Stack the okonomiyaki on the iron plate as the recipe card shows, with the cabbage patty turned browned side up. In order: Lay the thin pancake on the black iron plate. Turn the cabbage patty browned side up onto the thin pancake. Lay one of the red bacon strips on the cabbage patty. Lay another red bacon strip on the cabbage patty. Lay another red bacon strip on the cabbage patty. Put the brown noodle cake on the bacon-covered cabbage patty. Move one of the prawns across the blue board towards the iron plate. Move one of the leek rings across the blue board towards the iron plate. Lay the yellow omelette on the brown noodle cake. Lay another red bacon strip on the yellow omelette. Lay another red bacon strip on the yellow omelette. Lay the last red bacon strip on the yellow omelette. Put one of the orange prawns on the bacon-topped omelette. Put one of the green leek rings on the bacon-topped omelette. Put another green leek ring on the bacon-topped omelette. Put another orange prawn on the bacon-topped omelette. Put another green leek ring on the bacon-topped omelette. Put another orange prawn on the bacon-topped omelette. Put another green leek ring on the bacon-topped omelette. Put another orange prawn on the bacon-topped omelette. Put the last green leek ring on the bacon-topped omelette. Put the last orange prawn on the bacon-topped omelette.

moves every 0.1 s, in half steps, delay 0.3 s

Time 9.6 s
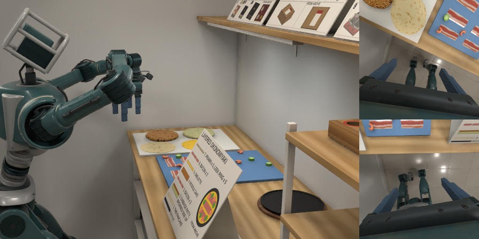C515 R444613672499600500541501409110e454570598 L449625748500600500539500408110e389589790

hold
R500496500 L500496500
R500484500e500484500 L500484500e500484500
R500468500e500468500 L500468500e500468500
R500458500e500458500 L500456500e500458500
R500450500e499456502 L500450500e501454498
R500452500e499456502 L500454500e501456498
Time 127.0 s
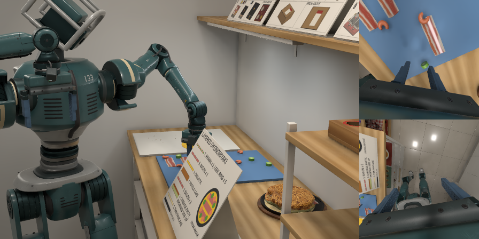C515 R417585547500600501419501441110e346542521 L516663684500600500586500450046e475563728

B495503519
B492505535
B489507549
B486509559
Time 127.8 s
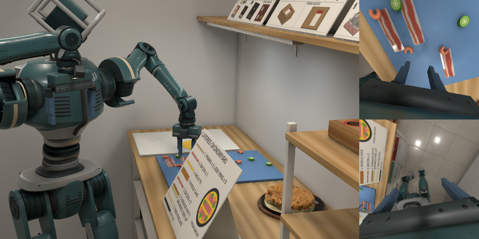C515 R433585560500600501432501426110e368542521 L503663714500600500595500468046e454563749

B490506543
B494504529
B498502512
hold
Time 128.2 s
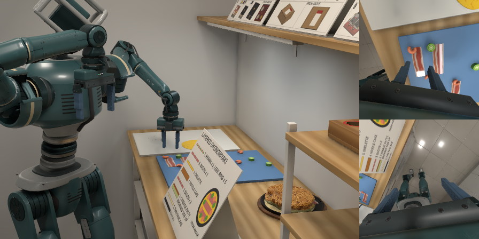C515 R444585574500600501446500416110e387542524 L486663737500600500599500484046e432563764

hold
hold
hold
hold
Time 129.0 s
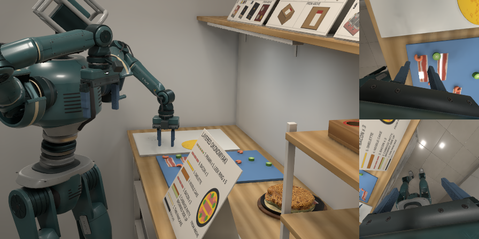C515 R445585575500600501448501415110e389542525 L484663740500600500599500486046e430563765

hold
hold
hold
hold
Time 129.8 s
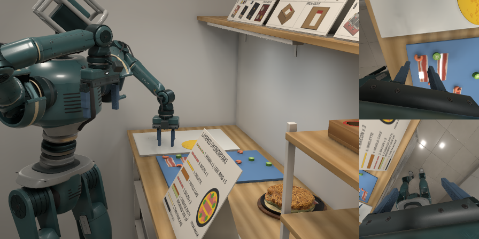C515 R445585575500600501448501415110e389542525 L484663740500600500599500486046e430563765

hold
hold
hold
hold
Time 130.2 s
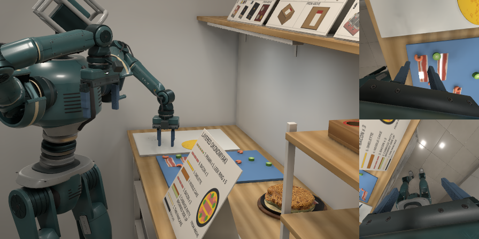C515 R445585575500600501448501415110e389542525 L484663740500600500599500486046e430563765

hold
hold
hold
hold
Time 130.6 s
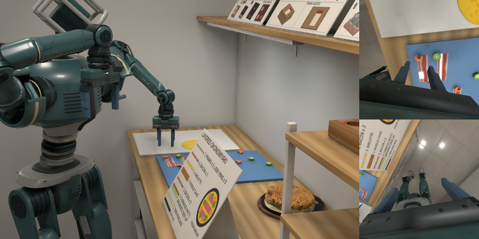C515 R445585575500600501448501415110e389542525 L484663740500600500599500486046e430563765

hold
hold
hold
hold
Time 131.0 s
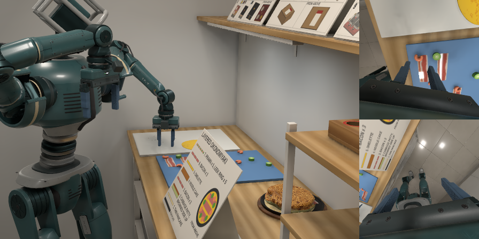C515 R445585575500600501448501415110e389542525 L484663740500600500599500486046e430563765

hold
hold
hold
hold
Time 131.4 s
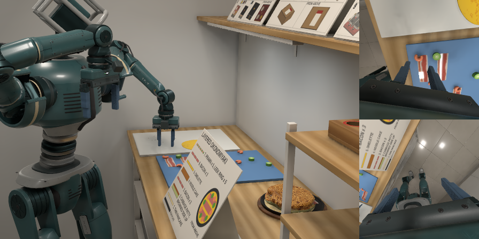C515 R445585575500600501448501415110e389542525 L484663740500600500599500486046e430563765

L497524501500506500500
L497548503500512500500
L498554504500512500500
L499550502500508500500e531520504
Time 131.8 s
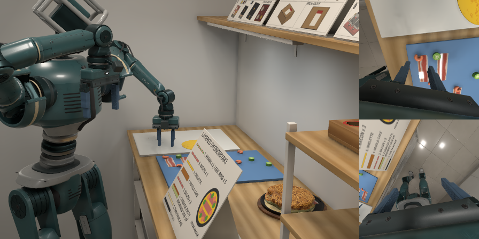C515 R445585575500600501448501415110e389542525 L484665740500600500599500485046e431563765

L498538499e523518503
L500524500e514510502
L500512500e506506500
hold
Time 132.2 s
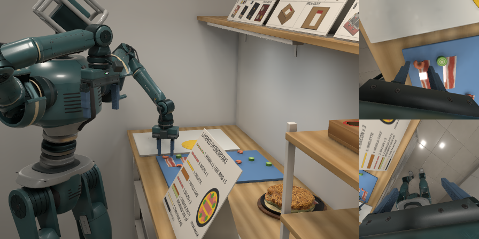C515 R445585575500600501448501415110e389542525 L484676740500600500598500479046e438567766

hold
L499500502500500500496
hold
L500500500500500500496
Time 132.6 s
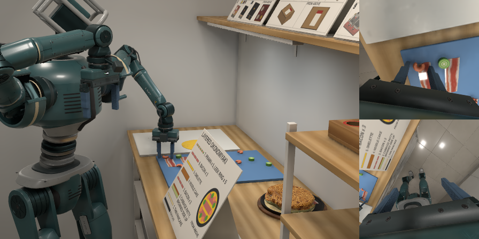C515 R445585575500600501448501415110e389542525 L484677740500600500598500479046e439568766

L500500500500500500496
hold
L500500500500500500496
hold
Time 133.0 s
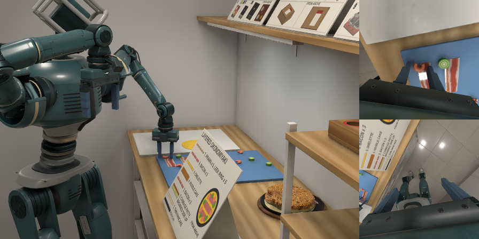C515 R445585575500600501448501415110e389542525 L484677740500600500598500479038e439568766

L500500500500500500496
hold
L500500500500500500496
hold
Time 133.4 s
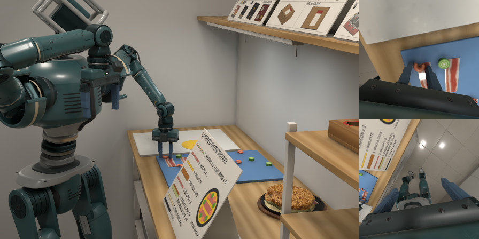C515 R445585575500600501448501415110e389542525 L484677740500600500598500479030e439568766

L500500500500500500496
hold
L500500500500500500496
hold
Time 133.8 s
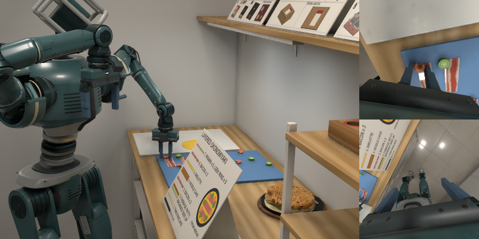C515 R445585575500600501448501415110e389542525 L484677740500600500598500479028e439568766

hold
hold
hold
L501500498
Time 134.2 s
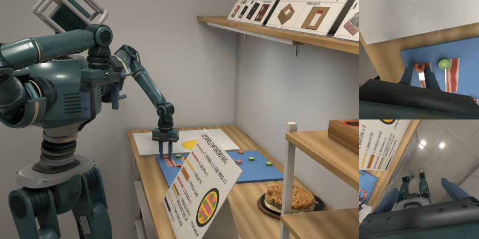C515 R445585575500600501448501415110e389542525 L484677740500600500598500479028e439568766

hold
L501500498
hold
hold
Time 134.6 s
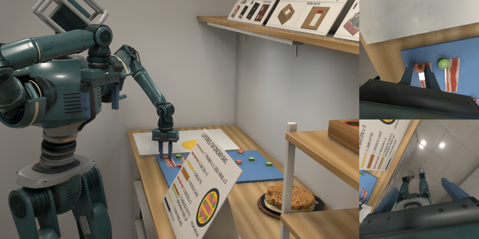C515 R445585575500600501448501415110e389542525 L484677740500600500598500479028e439568766

hold
hold
hold
hold
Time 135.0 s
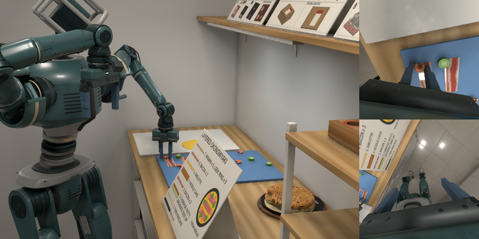C515 R445585575500600501448501415110e389542525 L484677740500600500598500479028e439568766

L503474497
L512452492500498500500
L543458470500492500500e513502501
L577478449500486500500e558530500
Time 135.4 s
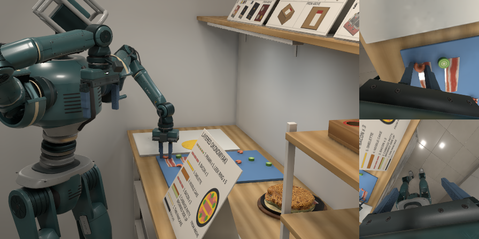C515 R445585576500600501448501415110e389542525 L484675740500600500598500479028e438567766

L596494440500484500500e588538495
L600500435500484500500e599540486
L600500435501484498500
L600500435501482498500
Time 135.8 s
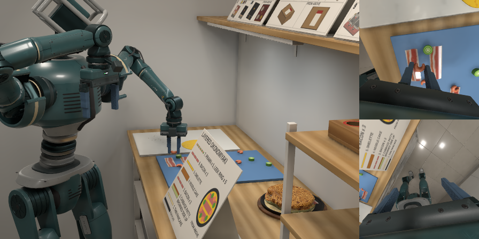C515 R445585575500600501448501415110e389542525 L499669731500600500599500487028e448571766

L600500435500482500500
L601500433500482500500
L600500435499482497500
L597500436499484497500
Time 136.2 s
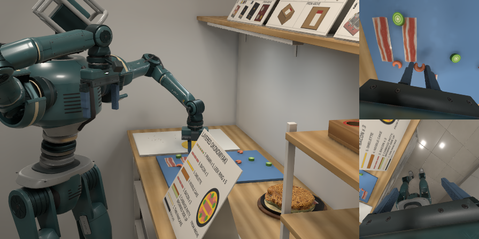C515 R445585575500600501448501415110e389542525 L521669716499600500600501501028e471578759

L597500438501484498500e580516431
L591504442501484498500
L565522457501490498500
L535540478500494500500
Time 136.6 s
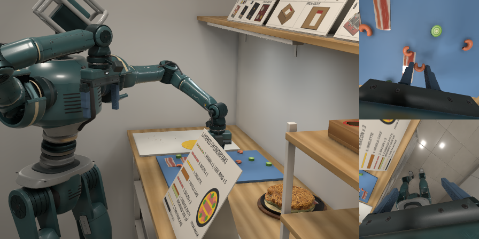C515 R445585576500600501448501415110e389542525 L543669702500600500599500514028e490583745

L514538493
L503528499501500498511
L499516502501500498500
hold
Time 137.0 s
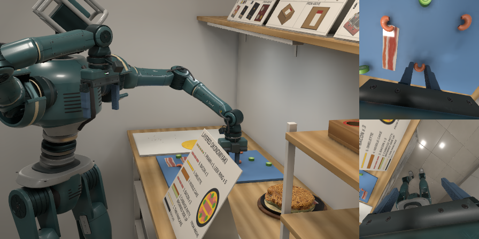C515 R445585575500600501448501415110e389542525 L553675695499600500598501520028e498587734

L500500500
hold
hold
hold
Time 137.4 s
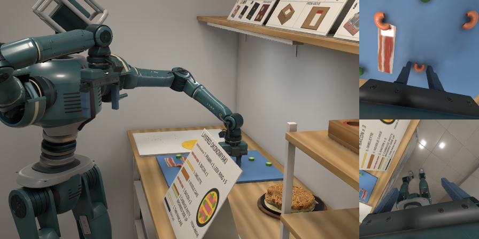C515 R445585575500600501448501415110e389542525 L553677696500600500598500520039e498588734

hold
hold
hold
L499474502
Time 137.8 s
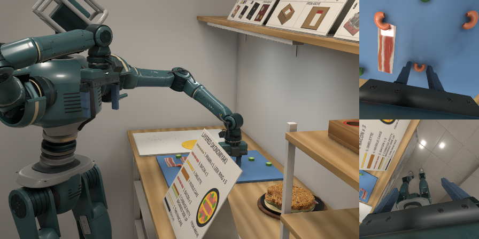C515 R445585575500600501448501415110e389542525 L553677696500600500598500520039e498588734

L493448506500498500500
L467448528500490500500
L439464555500480500500
L418480575500474500500
